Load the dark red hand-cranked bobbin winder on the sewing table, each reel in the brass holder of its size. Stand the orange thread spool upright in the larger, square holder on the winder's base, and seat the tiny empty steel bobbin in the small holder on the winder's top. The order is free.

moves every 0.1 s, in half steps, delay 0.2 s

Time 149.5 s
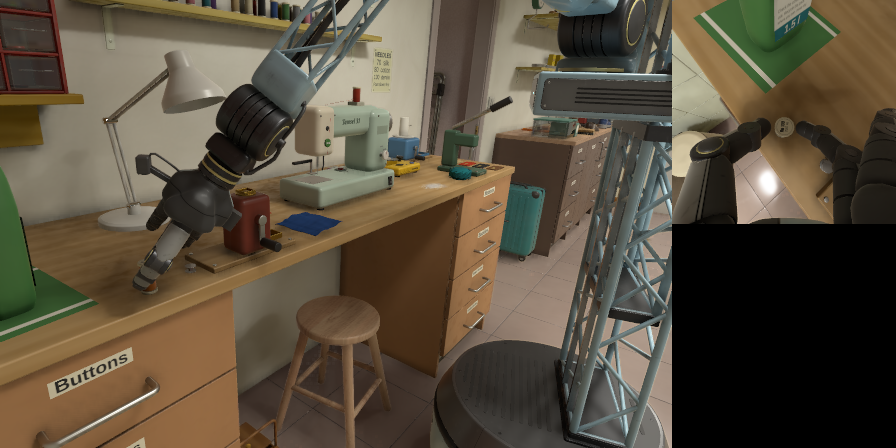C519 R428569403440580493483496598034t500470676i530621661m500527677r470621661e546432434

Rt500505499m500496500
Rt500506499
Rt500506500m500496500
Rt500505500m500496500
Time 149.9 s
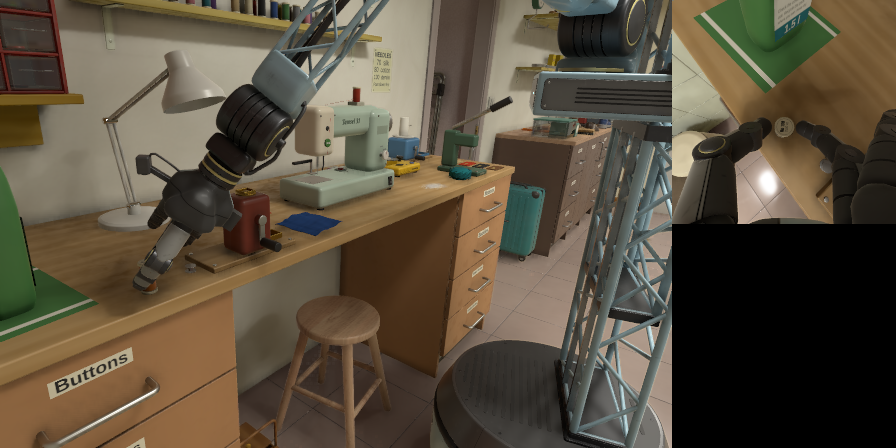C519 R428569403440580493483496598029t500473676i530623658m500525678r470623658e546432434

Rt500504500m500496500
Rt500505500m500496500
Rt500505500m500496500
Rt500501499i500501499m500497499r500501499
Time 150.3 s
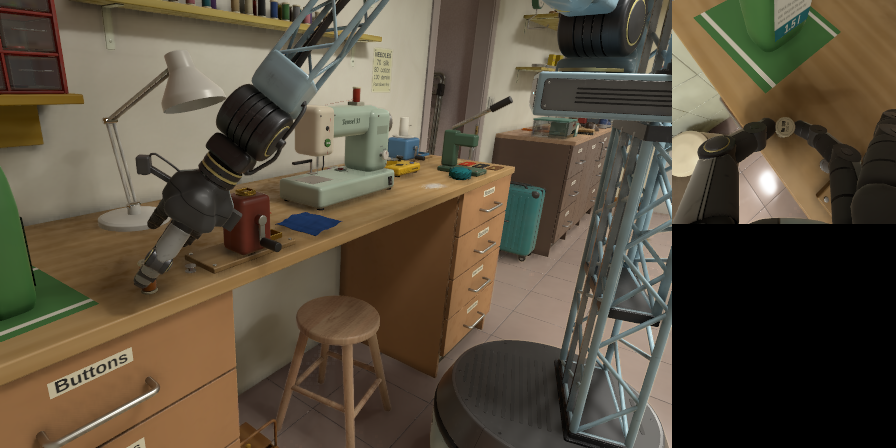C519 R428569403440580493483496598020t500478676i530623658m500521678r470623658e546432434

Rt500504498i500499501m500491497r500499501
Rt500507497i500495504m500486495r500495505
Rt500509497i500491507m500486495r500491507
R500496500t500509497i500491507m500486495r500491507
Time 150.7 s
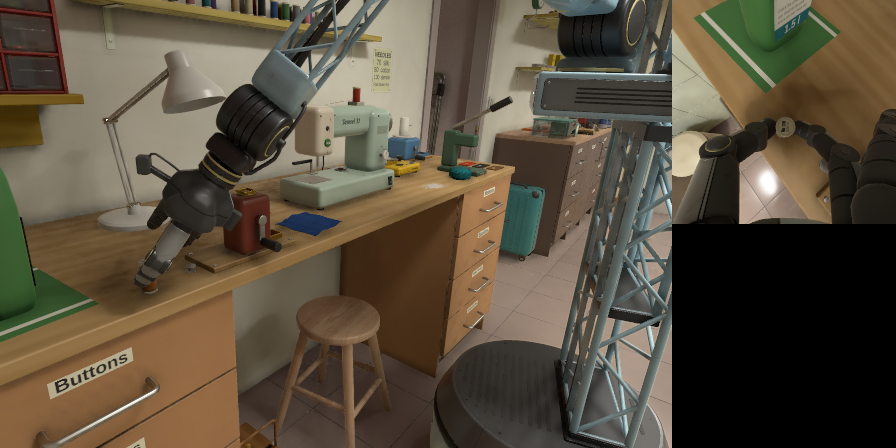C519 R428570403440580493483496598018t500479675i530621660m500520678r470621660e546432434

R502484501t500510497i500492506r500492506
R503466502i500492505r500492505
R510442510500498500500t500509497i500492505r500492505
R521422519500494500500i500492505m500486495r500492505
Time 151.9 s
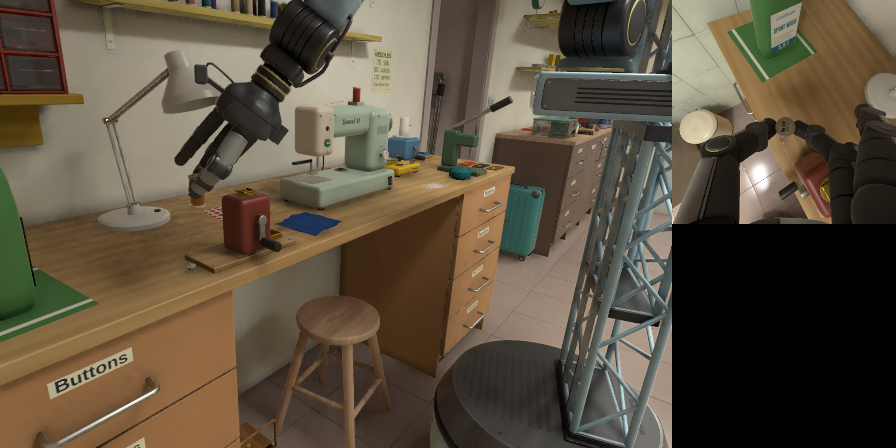C519 R448536423442579482464495593017t500479676i530600675m500520678r470600675e561392446

R574478587501474498500
R572490590500472497500e505458558
R564508597500470497500e488474560
R558526594498468499500e471494556
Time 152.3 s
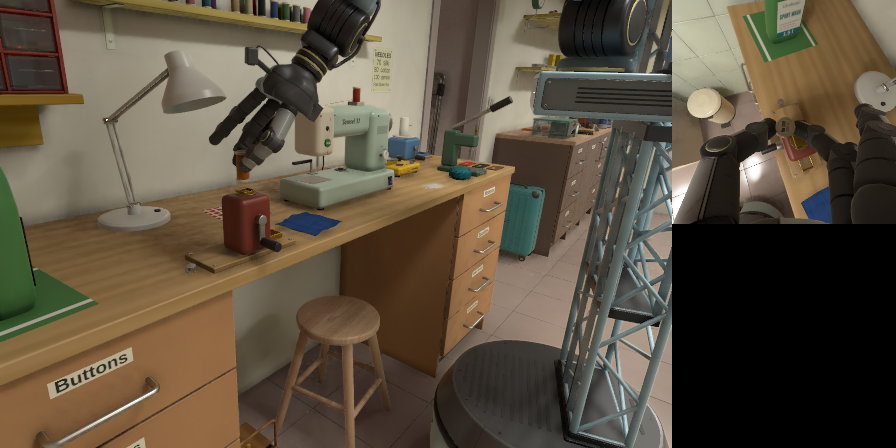C519 R463531440446580472448495585017t500479676i530600675m500520678r470600675e566381455

R541554586498464499500e444526545
R519574576500464497500
R493592553500468497500
R478594528500474500500
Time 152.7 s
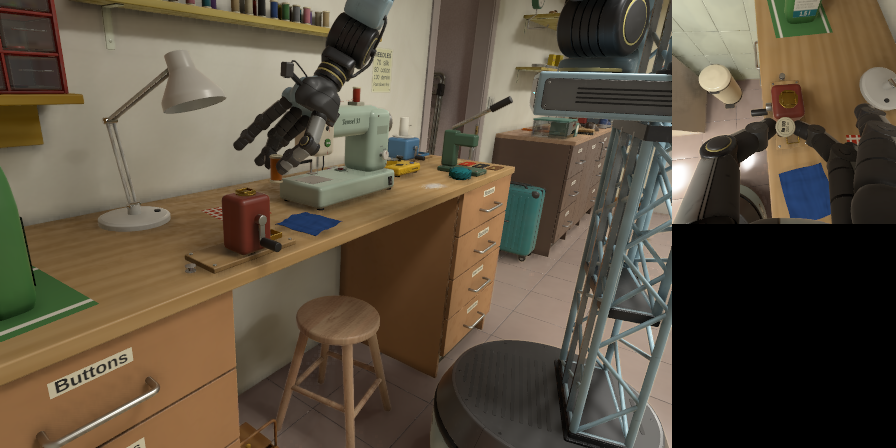C519 R472540458455580460429495571017t500479676i530600675m500520678r470600675e557385463

R476582511500484500500
R479560504500492500500
R487538500500496500500
R496522499
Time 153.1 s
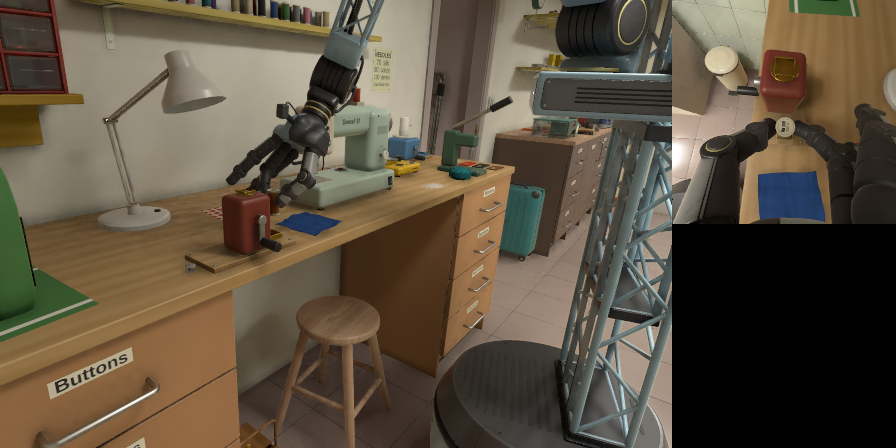C519 R468557461461580454420496561017t500479676i530600675m500520678r470600675e543401466

R498510499
hold
hold
hold
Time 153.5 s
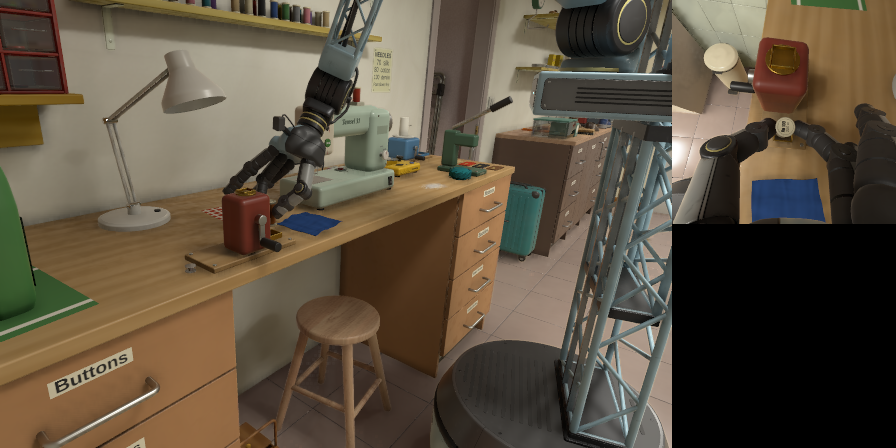C519 R467560461461580454420496560017t500479676i530600675m500520678r470600675e541404466

R500500503
R499506504
R501510506
R500512503
R499510502e496512492
R499510502
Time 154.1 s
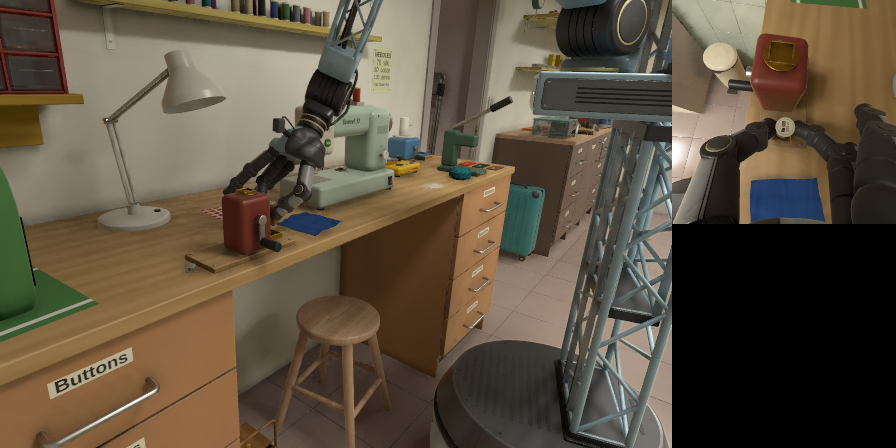C519 R467562462461580454420496560017t500479676i530600675m500520678r470600675e540405466

R500512500
R502512501
R502512501
R500510500
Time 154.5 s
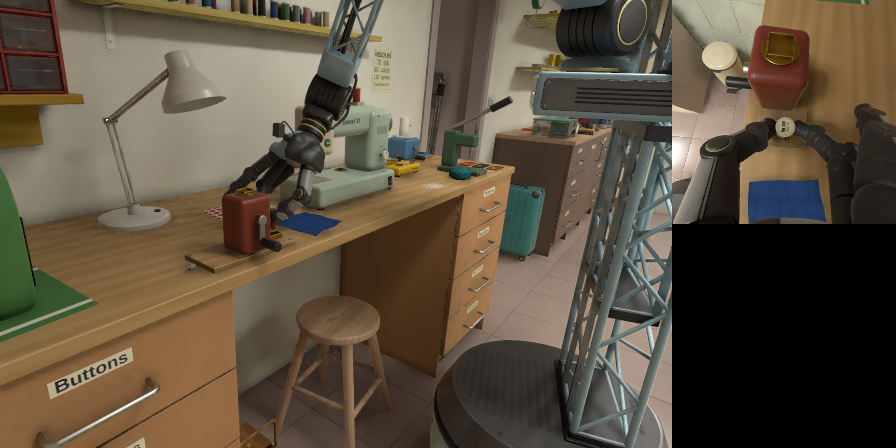C519 R467564462461580454420496560017t500479676i530600675m500520678r470600675e540407465

R500510500
R500510500
R500512500
R500512500
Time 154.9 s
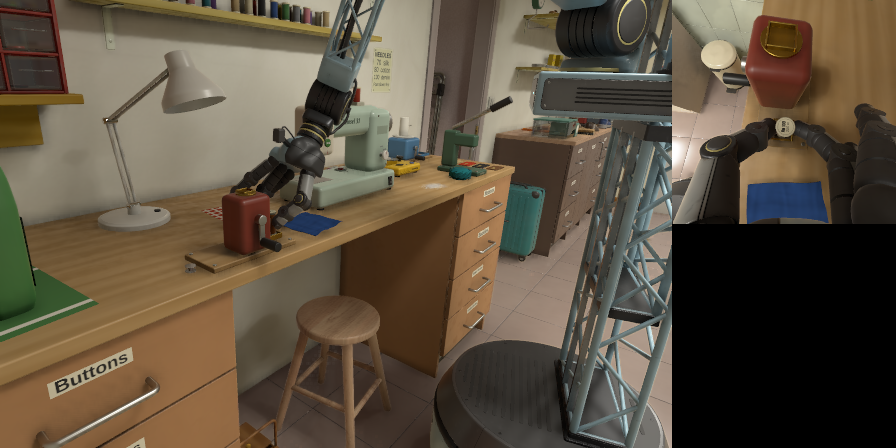C519 R467567462461580454420496560017t500479676i530600675m500520678r470600675e539409464

R500500500
hold
R500500500
hold
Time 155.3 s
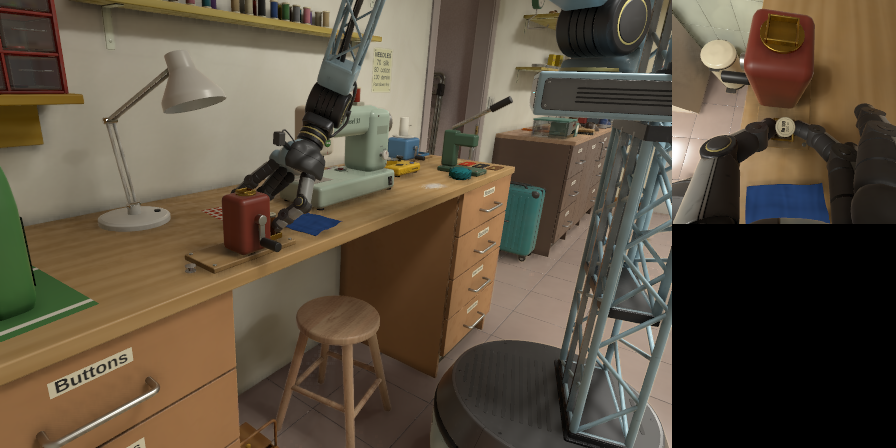C519 R467567462461580454420495560017t500480675i530600675m500520678r470600675e538410464

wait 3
Rt500504499m500493498
Rt500499500m500499500
Rm500501500
Rt500499500
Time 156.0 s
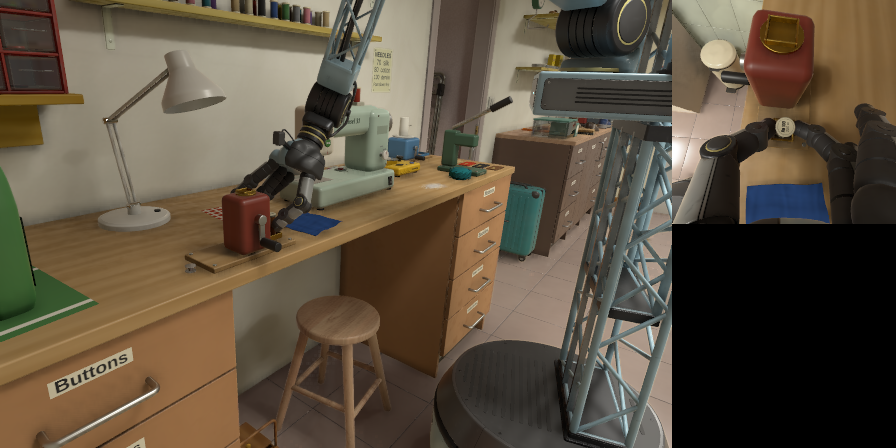C519 R467567462461580454420496560018t500479676i530600675m500520678r470600675e538410464

Rm500501500
Rt500499500m500501500
Rt500494500i500503498m500505500r500503498
Rt500489500i500513491m500509500r500513492
Rt500491500i500515491m500507500r500519488
Rt500495500i500516489r500518487
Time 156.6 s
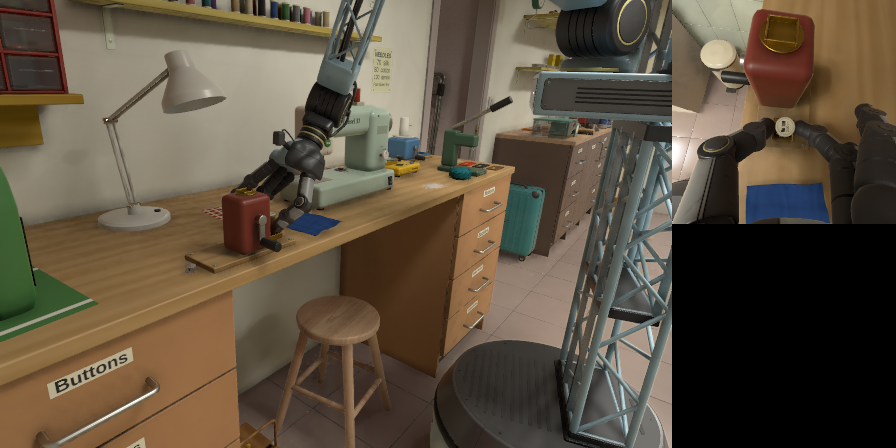C519 R467567462461580454420496560029t500473676i530603672m500525678r470603673e538410464

Ri500513490
Ri500509492r500508494
Ri500506495r500505496
hold
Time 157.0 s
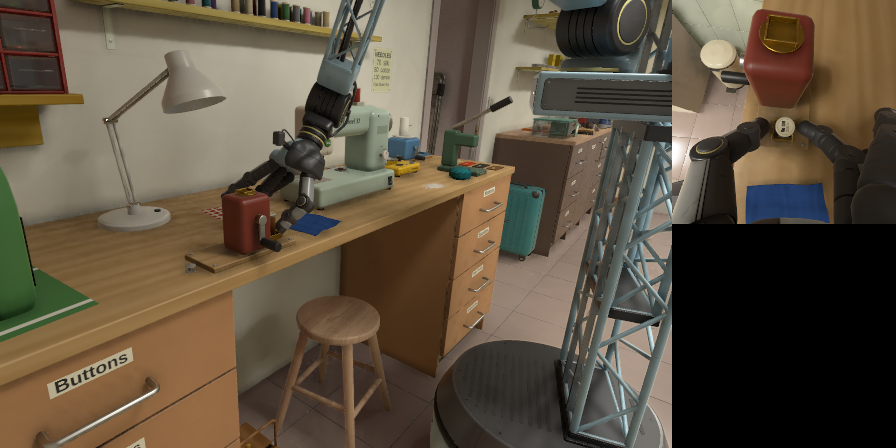C519 R467567462461580454420496560038t500468676i530621660m500529678r470622660e538410464

Ri500502499
hold
hold
R502490501
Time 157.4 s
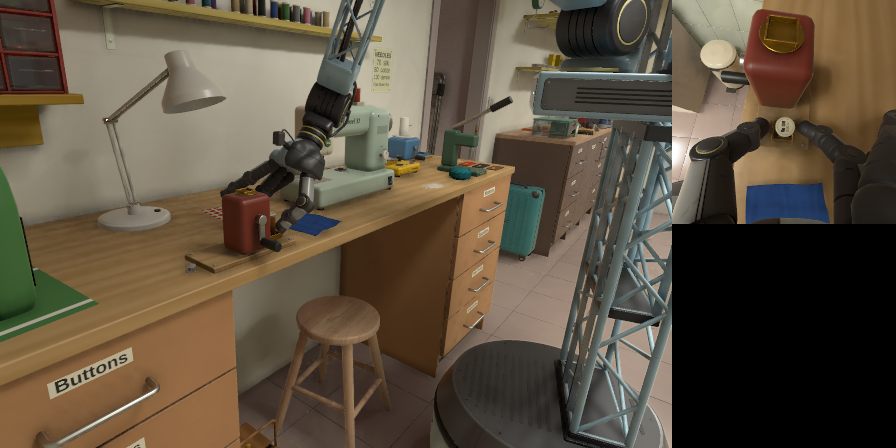C519 R467567462461580454420496560038t500468676i530624658m500529678r470624658e538410464

R502476501
R503456500501500498500i500502498
R507436498
R511418489504500495500
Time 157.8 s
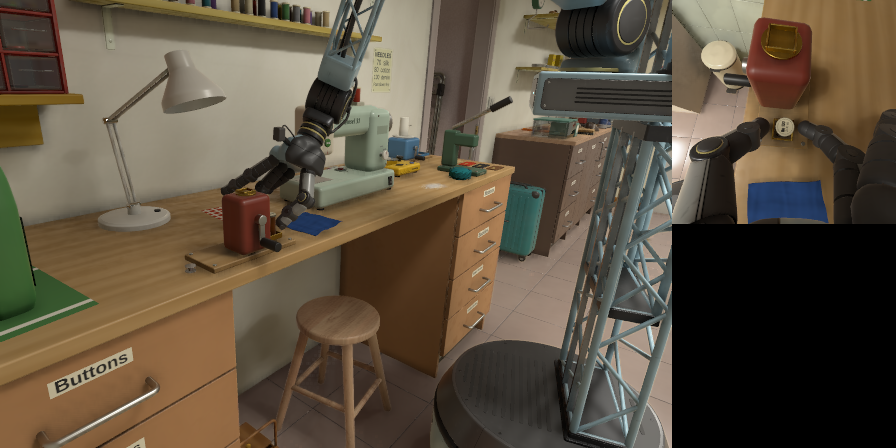C519 R467563462461580454420496560038t500468676i530623659m500529678r470624658e540406465

R516406480509502492500e566416494
R511410463511502489500e568424482
R501428447514502486500i500503497e561446472
R486444438515502484500e548470459
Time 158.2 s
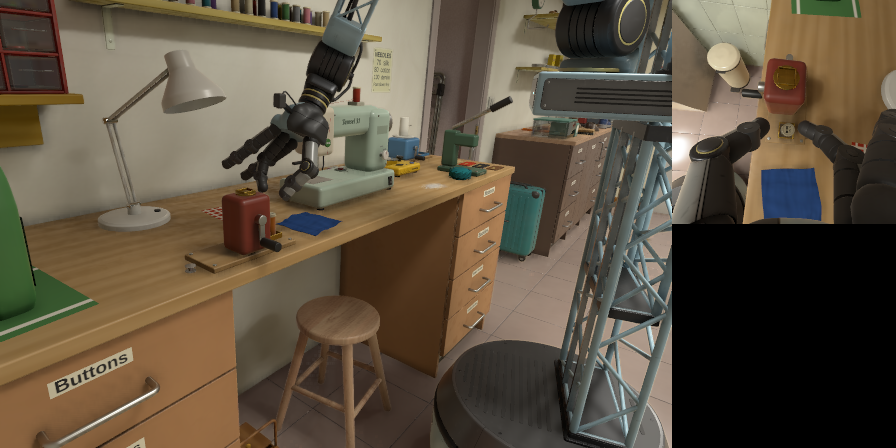C519 R470545458465584459421497561038t500468676i530623659m500529678r470624657e552390465

R466464430515500484500e532504441
R453482424514500486500e516534426
R437504425514500486500e499562418
R427516427513500487500e484582421
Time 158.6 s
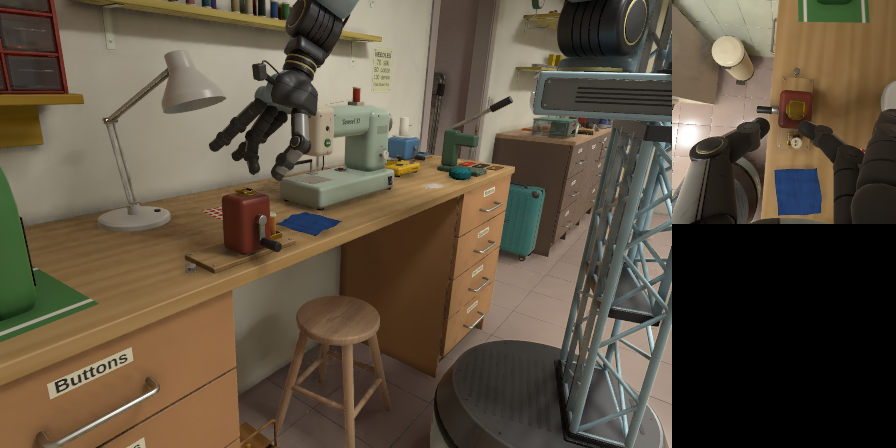C519 R464537444474591468421499561038t500468676i530622659m500529678r470624657e559389454

R424532435511500489500
R423548442510500490500
R428562453509500492500
R435574463508500493500
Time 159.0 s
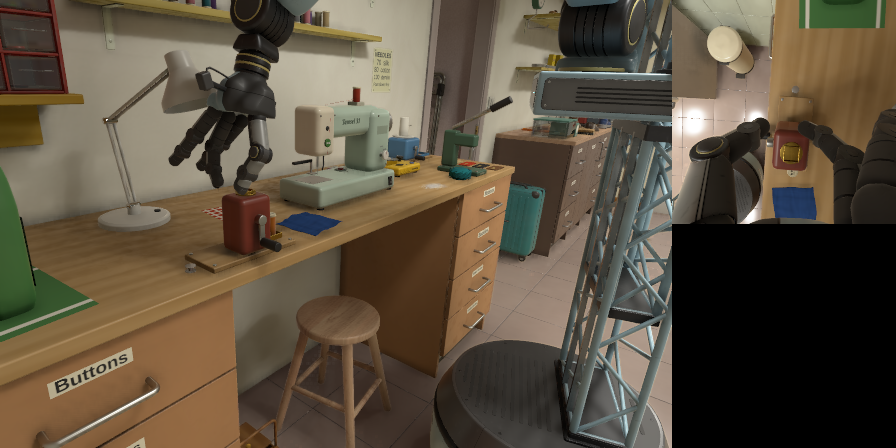C519 R449543430483596476421501561038t500468676i530622659m500529678r470624657e554409440

R447582476505500497500e459606488
R461586485504500498500e464596494
R478576493e474574497
R488560498
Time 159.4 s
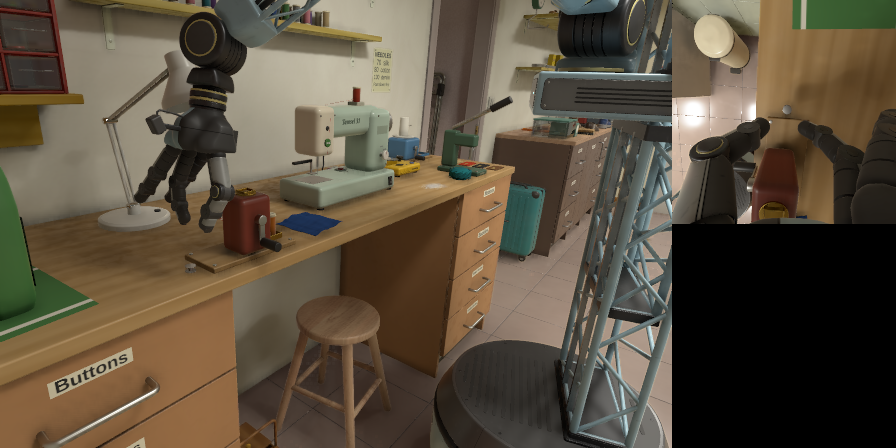C519 R438559424488598482420502561038t500468676i530622659m500529678r470624657e545431436

R496540502
R499524502
R500512500
hold
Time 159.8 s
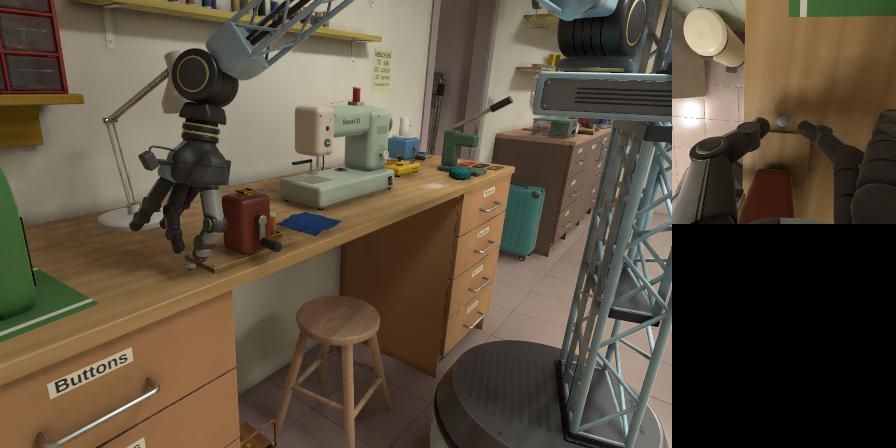C519 R436569424488597481421501561038t500468676i530622659m500529678r470624657e542439436

R500498500
hold
Rt500501500i500502498m500499500
R501502498
R501508498t500504499i500501499m500495499r500499500
R501512498t500501500i500503497m500499500r500500499
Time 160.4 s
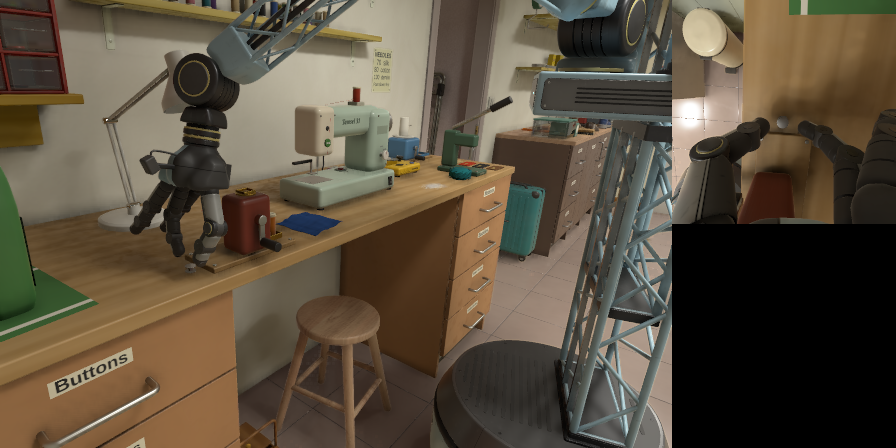C519 R436570423487597481421501561038t500469676i530622659m500529678r470624657e542439437

R501512498r500501499
R500510500t500504499i500503498m500495499r500500501
R502510501t500501500i500504497m500499500r500501500
R502512501t500501500m500498500
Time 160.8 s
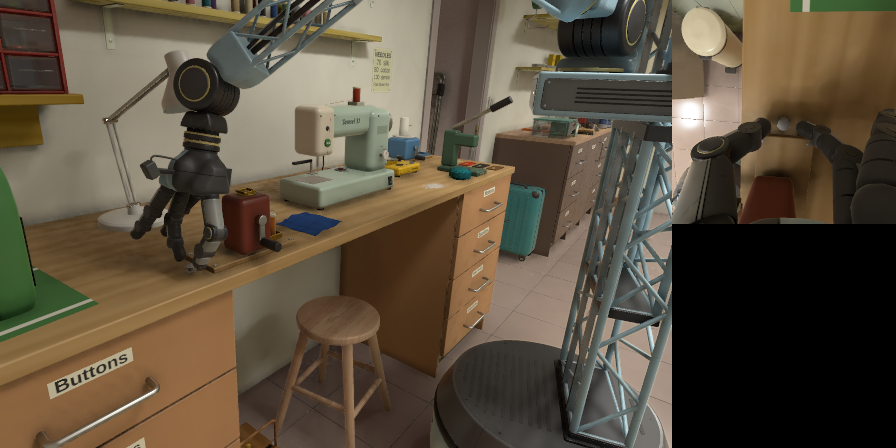C519 R437572423487597481421501561034t500470676i530621660m500527678r470625657e542441436

R502512501t500504499i500499500m500494498r500498501
R500512500t500499500i500500499m500501500r500501499
R500512500t500500501i500503497r500501499
R502500501i500505496m500503501
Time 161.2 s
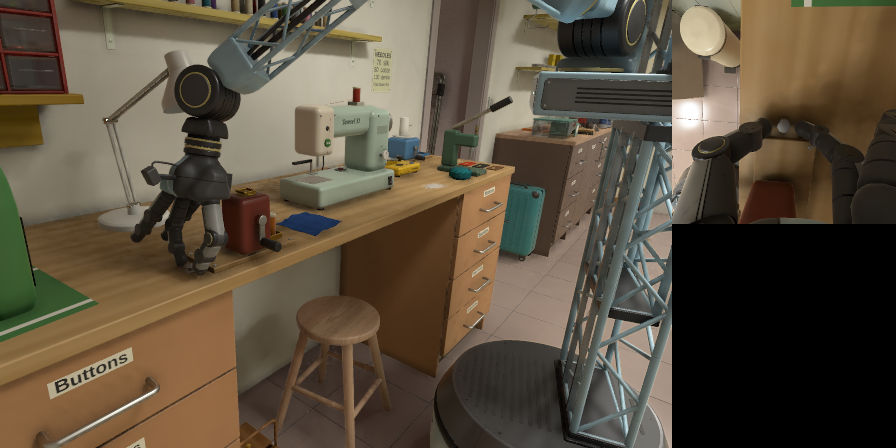C519 R437574423487597481421501561027t500473675i530621660m500522677r470623658e541442437

hold
R500500500i500504496
Ri500501499m500501501
hold
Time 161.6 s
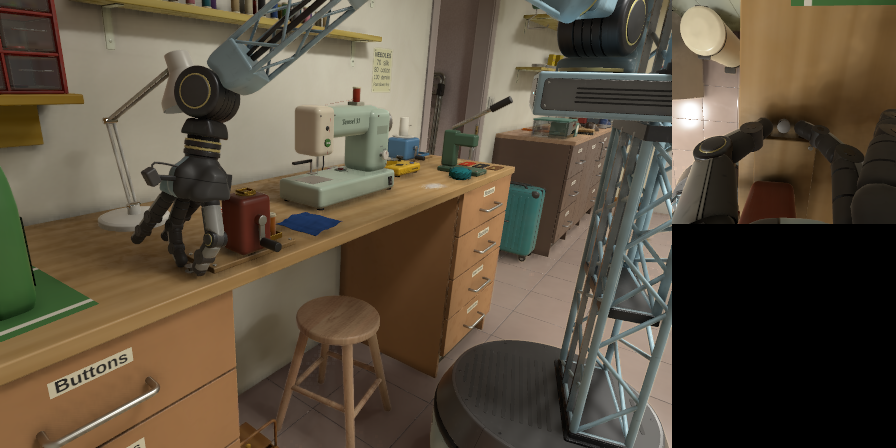C519 R437574423487597481421502561029t500473676i530624658m500525678r470625657e541442437

hold
Rt500503500m500499500
Rt500506500m500495500
Rm500492500
Rt500506500m500495500
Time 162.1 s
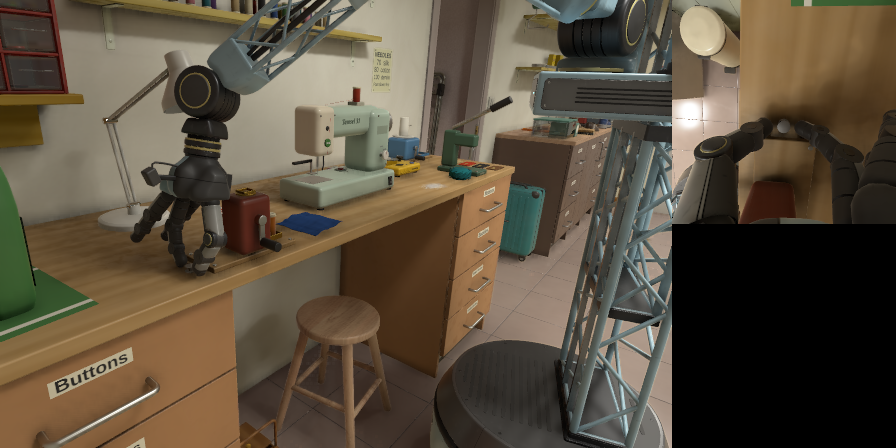C519 R437574423487597481421501561027t500474676i530624657m500524678r470625657e541442437

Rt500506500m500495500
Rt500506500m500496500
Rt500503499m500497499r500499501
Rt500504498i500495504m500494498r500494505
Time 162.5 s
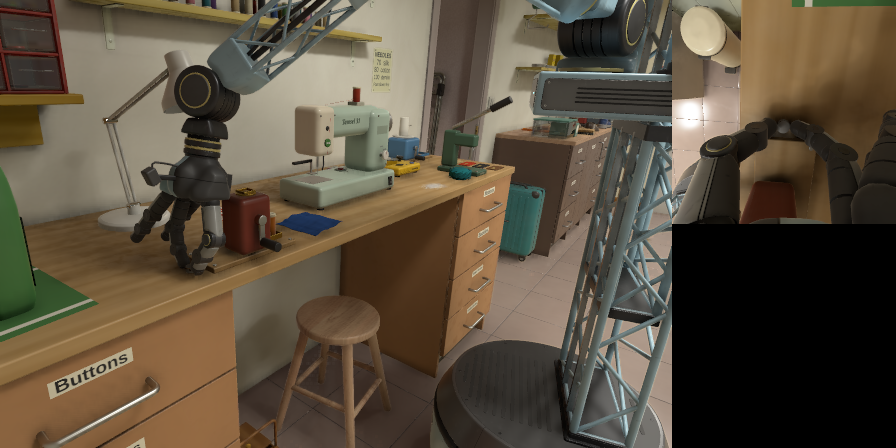C519 R437574423487597481421502561015t500479676i530624657m500518678r470625657e541442437

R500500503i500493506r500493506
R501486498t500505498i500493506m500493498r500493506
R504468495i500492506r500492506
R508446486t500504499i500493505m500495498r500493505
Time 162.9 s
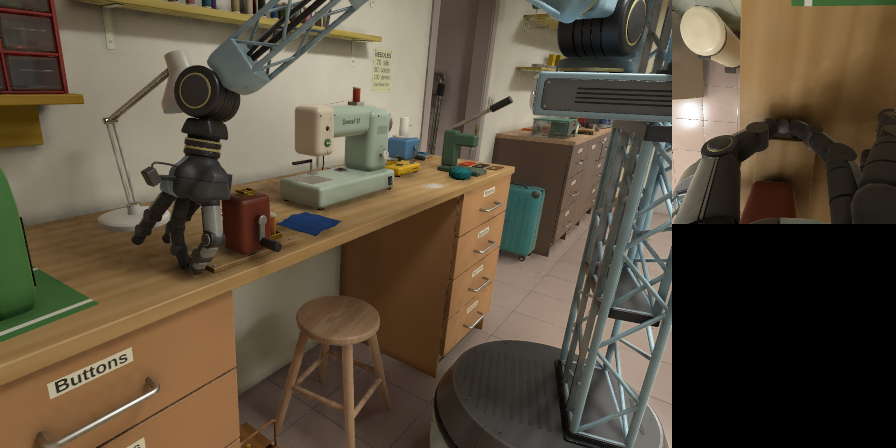C519 R437573423487597481421502561013t500480676i530619662m500517678r470619662e541441437

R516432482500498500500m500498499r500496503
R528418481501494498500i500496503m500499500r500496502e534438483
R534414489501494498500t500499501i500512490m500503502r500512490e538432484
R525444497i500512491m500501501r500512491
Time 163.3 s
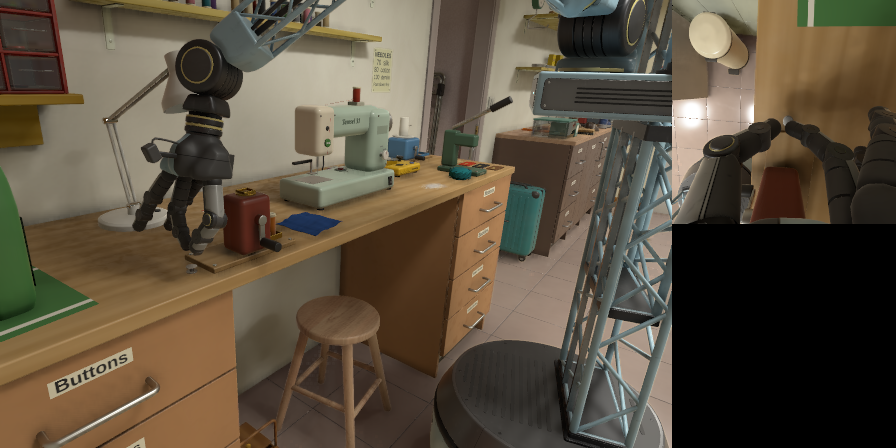C519 R440560420488597481420501560004t500484675i530612667m500512676r470612667e546431435

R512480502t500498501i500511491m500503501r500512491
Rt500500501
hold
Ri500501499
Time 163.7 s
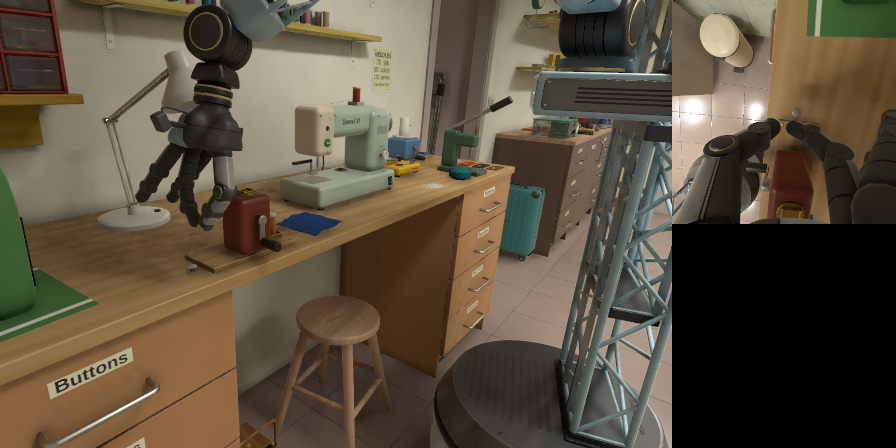C519 R443553419488597481419502559008t500483676i530624658m500514678r470625657e550425434

R499502502501500498500t500497500m500503500
R492510504505502497500t500493500m500507501
R482522506511504493500t500490500m500510501
R473542509517506488500m500508500
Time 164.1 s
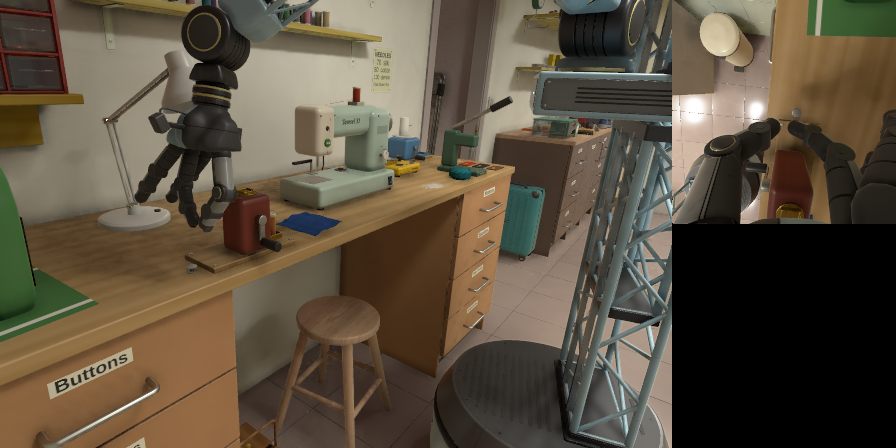C519 R443554420489598483419502559013t500481676i530624657m500517678r470625657e549427433

R471558510518506486500
R478566508516504490500
R488556506509502495500
R495538503
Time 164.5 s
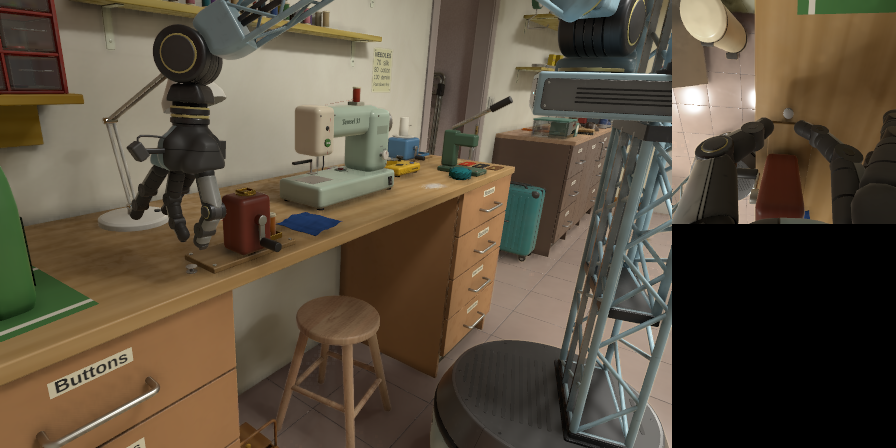C519 R438565422497600495422501562028t500473676i530624657m500525678r470625657e543445433

R498520503500500500500
R499508502
hold
hold
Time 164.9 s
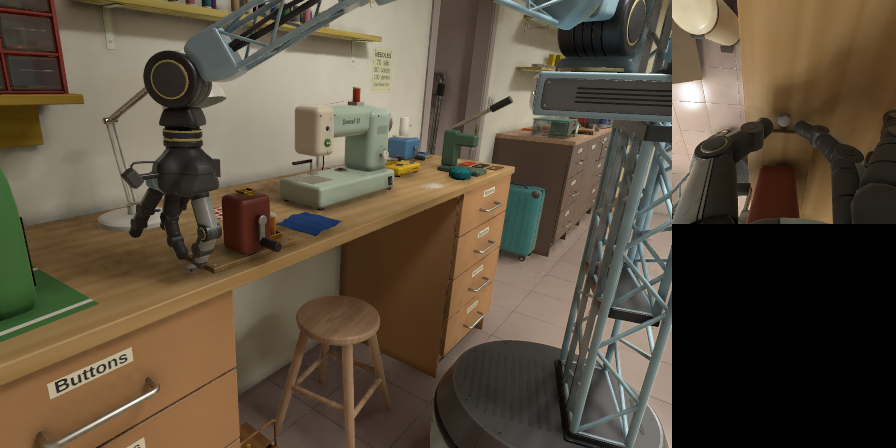C519 R437570422499600497422501562029t500473676i530624657m500525678r470625657e541450434

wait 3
R502502501
R502508501
R500512500
R500512500
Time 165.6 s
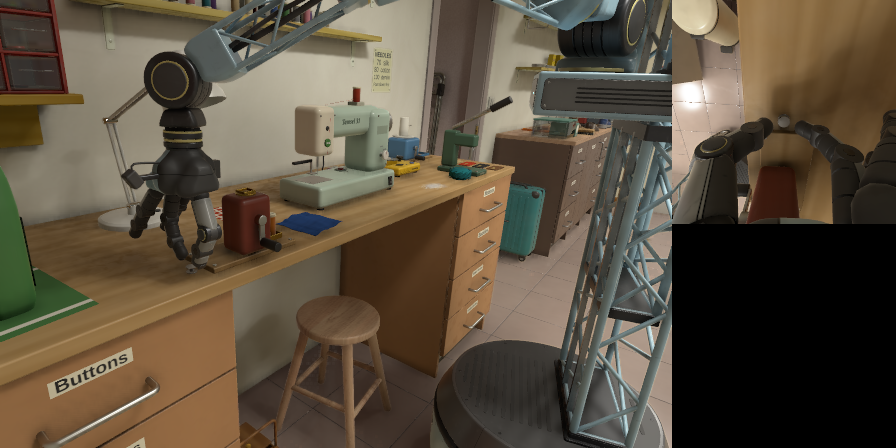C519 R437571422498600496422501562029t500473676i530624657m500525678r470625657e541451434

R500510500
R500510500e501514496
R500512500
R502512501
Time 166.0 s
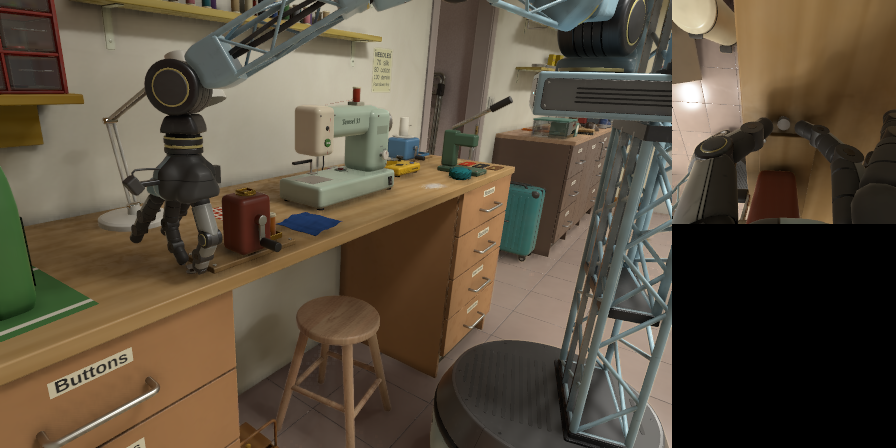C519 R437573422498600496422501562029t500473676i530624657m500525678r470625657e541453434

R500510503
R500500500t500499500
hold
hold
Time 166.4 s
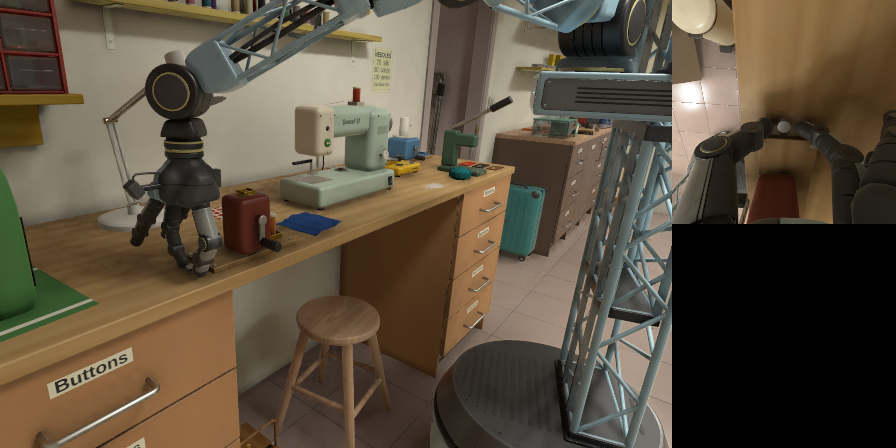C519 R437574422499600496422501562029t500473676i530624657m500525678r470625657e541454434

hold
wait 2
R500500503t500504500m500497500
Rt500507500m500494500
Rt500510500m500491500
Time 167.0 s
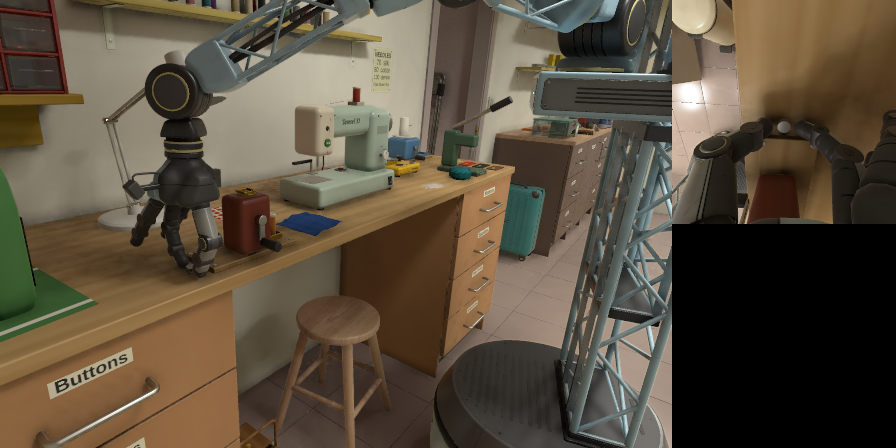C519 R437574422498600496422501562029t500473676i530624657m500525678r470625657e541454434

Rt500505500m500496500
Rt500505500m500496500
R500500500t500502499m500498499
Rt500504498i500495505m500494498r500497503
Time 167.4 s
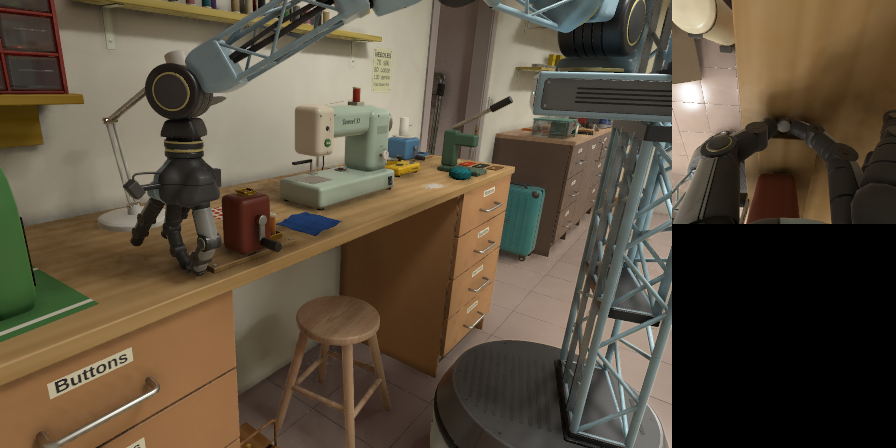C519 R437574422498600496422501562016t500480676i530624657m500518678r470625657e541453434

Ri500493506r500493506
R500492500t500504499i500493506m500494498r500492507
R502476501i500493506r500493506
R505452504i500492505r500495504
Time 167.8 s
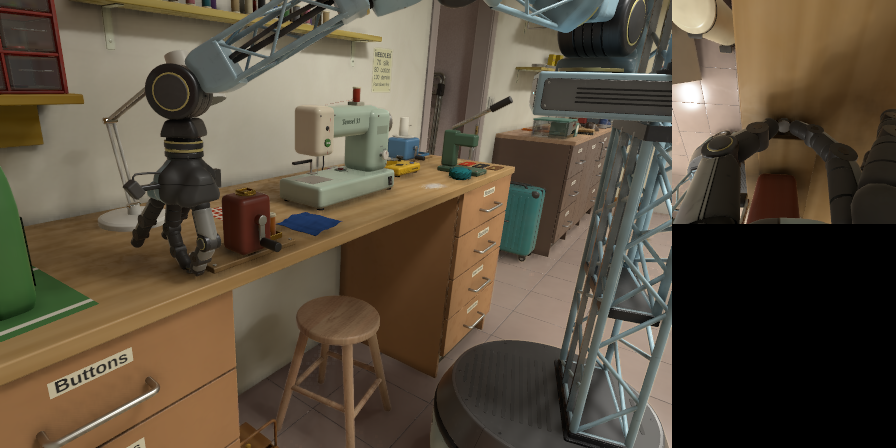C519 R437574422498600496422501562014t500481675i530620661m500517678r470621661e541453434

R511430506i500494504
R521412512
R535404517i500494503e538414481
R546404529501500498500
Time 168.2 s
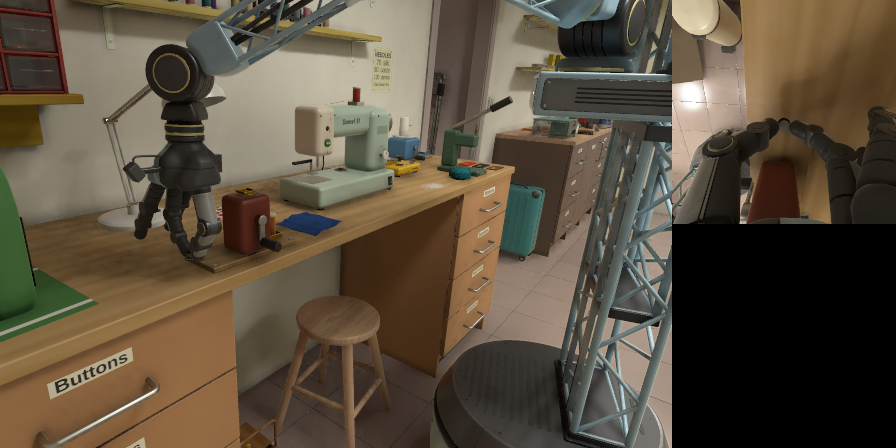C519 R438563423498600496422501562013t500481676i530611667m500517678r470615666e544441433

R552410541501498498500
R552422557501496498500
R551438568501494498500
R543460568502492497500e523440513
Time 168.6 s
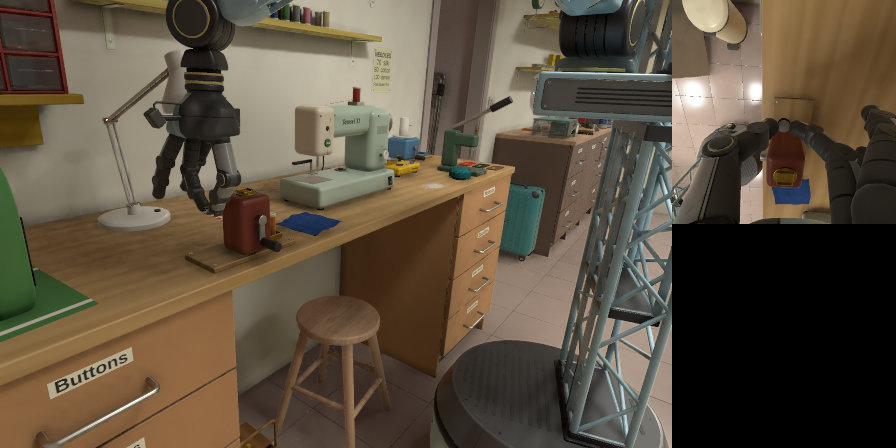C519 R448544430498600496421501562013t500481676i530606670m500517678r470614666e553421431

R534482560502492497500e511464511
R519500543e503484510
R509508525501498498500e498498506
R504510511e497504500
